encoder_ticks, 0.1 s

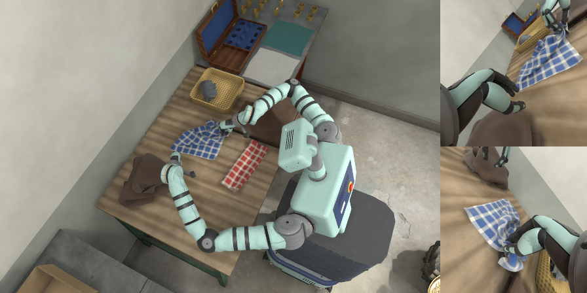R joints 91 64 -52 120 80 -90 85, 600 -108 856, 16 5 -99, 94 31 17, 0, tips 12 30 105, 18 42 105, 4 42 105. L joints 90 54 -37 79 112 -79 6, 702 133 894, 12 -17 -98, -56 80 -21, 22, tips 13 -22 105, 18 -57 105, 4 -56 105. Torso joints 75. Base. Camera 185 601 2148, 27 -43 -86, -89 -45 -5
3086,2778,1457,3410,2962,1024,3019,0,12,30,105,18,42,105,4,42,105,3072,2668,1631,2943,3320,1153,2111,22,13,-22,105,18,-57,105,4,-56,105,75,0,0,2048

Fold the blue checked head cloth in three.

3080,2782,1458,3412,2959,1030,3015,18,12,22,105,18,56,106,3,57,105,3072,2668,1631,2943,3320,1154,2111,22,13,-22,105,18,-57,105,4,-56,106,75,0,0,2048
